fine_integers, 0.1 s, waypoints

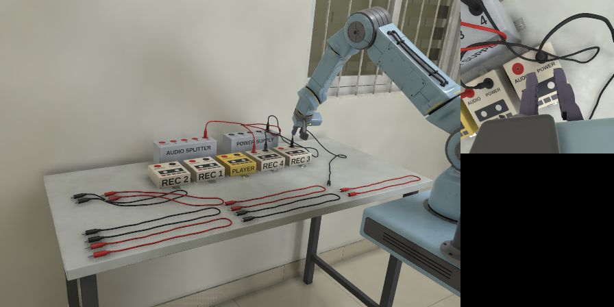R 701 15 113, 53 -16 -83, -28 -96 1, 20. Base. Camera -400 957 519, 81 -48 -33, -50 -87 5
70148,1504,11265,28967,-4072,8772,2047,0,0,0

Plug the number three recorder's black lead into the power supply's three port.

69143,1630,14265,29379,-5704,6167,2047,4,20,1
